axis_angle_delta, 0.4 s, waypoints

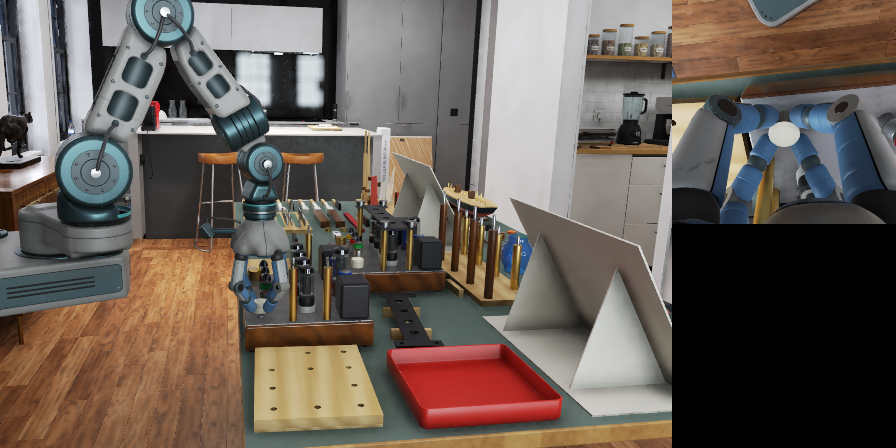R 364 -201 86, 0 0 -100, 96 28 0, 24, tips 0 -20 157, 21 0 157, 0 22 157, -22 0 157. Base. Camera -113 -1197 470, 53 82 -21, 84 -54 2

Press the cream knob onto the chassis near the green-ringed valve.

position: 0.0 0.1 -0.5; rotation: 0.00 -0.97 0.22 0.1; gripper: 0.9; thumb: 0.0 1.4 -0.7; index: -2.0 0.1 -1.0; middle: 0.0 -2.2 -1.1; ring: 2.0 0.1 -1.0
base: 0.0 0.0 0.0
